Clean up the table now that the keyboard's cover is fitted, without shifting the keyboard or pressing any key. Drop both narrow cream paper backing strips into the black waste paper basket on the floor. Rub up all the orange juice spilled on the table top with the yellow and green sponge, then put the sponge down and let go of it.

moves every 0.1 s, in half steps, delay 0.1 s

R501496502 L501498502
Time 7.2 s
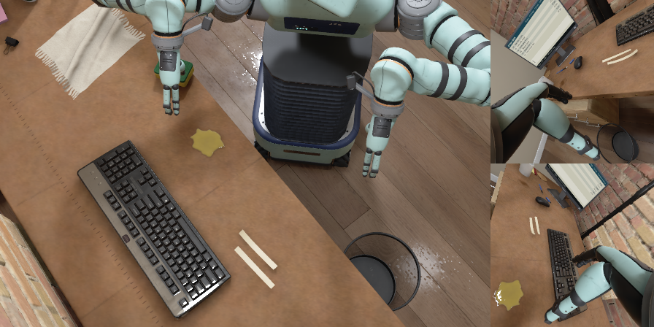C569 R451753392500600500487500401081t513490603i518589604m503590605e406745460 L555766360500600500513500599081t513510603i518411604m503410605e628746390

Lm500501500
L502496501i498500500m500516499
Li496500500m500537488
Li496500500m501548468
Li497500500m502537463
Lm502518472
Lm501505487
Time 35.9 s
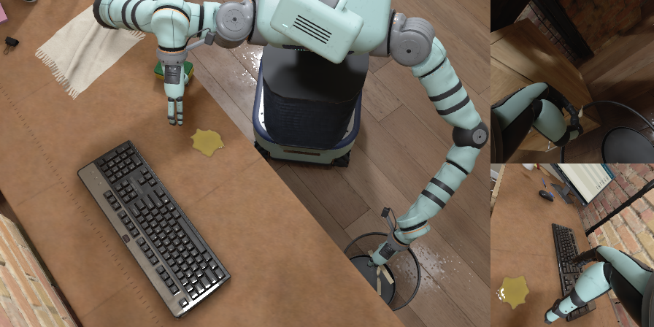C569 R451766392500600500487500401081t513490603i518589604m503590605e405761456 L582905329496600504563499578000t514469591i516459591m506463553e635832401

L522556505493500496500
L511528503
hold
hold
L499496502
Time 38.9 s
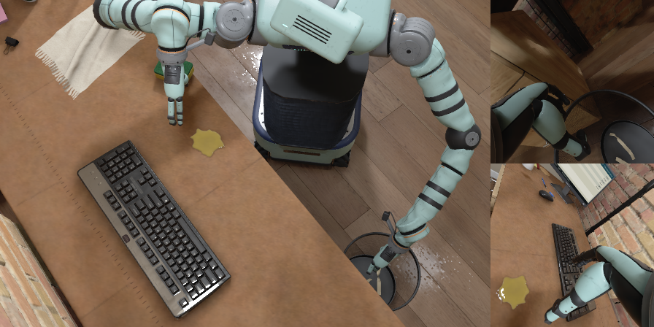C569 R451766392500600500487500401081t513490603i518589604m503590605e405761456 L582906329498600503562499578033t512492592i513429593m505464563e635830400

L476426502501502504500
L476426504
L477428506
L479438506501500502500
L483450505
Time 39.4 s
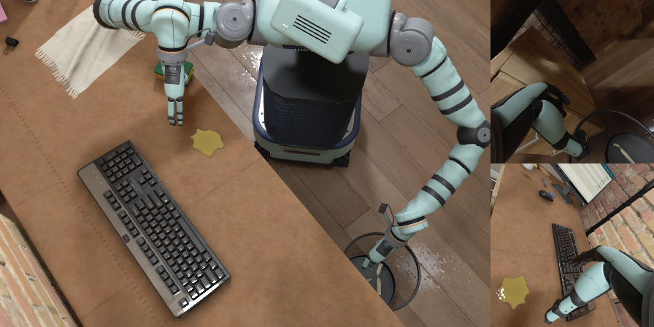C569 R451766392500600500487500401081t513490603i518589604m503590605e405761456 L575887329496600503563500578033t512492592i513429593m505464563e640823399

L490468503
hold
hold
hold
hold
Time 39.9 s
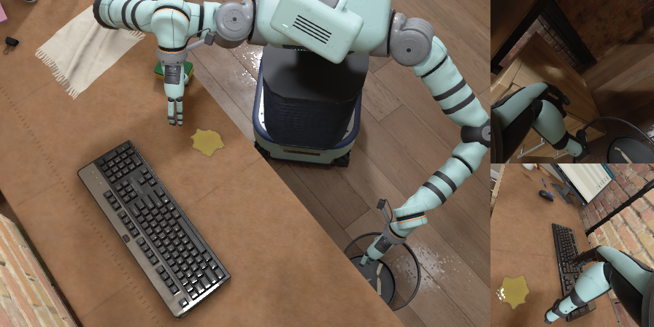C569 R451766392500600500487500401081t513490603i518589604m503590605e405761456 L573882329495600503563500578033t512492592i513429593m505464563e640822398

hold
R501498502
L501494502
Re500496500 L501490502e497492497
R501498502e500490506 L501486502e495488497
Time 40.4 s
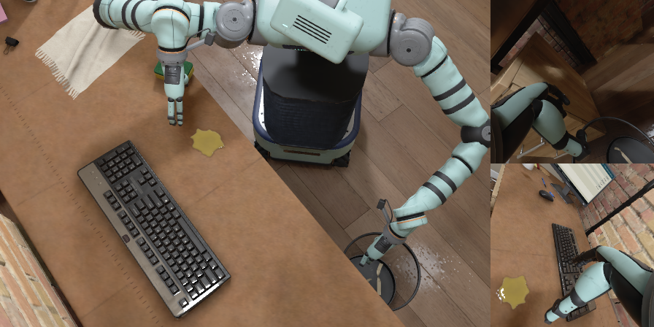C569 R451766392500600501487501401081t513490603i518589604m503590605e405761457 L573881330495600504563500578033t512492592i513429593m505464563e640821398

Re501484510 L501482502498500501500e492488500
Re501480512 L501482502e490490503
Re502476516 L500482500e488486503
Re501474518 L500480500e486482504
Re501470518 L501476502e486480504
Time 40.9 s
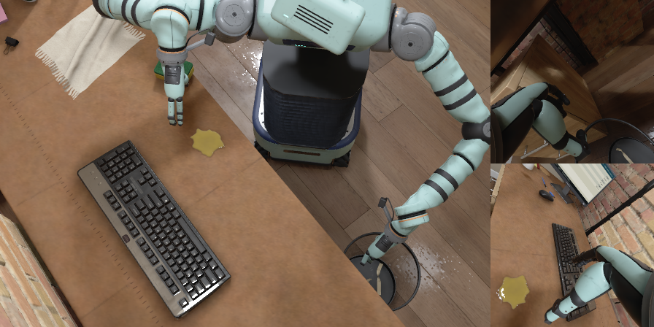C569 R451766392500600501487501401081t513490603i518589604m503590605e406754463 L573877329495600503563501578033t512492592i513429593m505464563e639816399

R501500502e503468518 L499474504e485478506
Re503464518 L501470502e485474504
Re502464516 L501468502e483470505
Re501464512 L501468502e483468506
Re501462510 L500466500e481466507
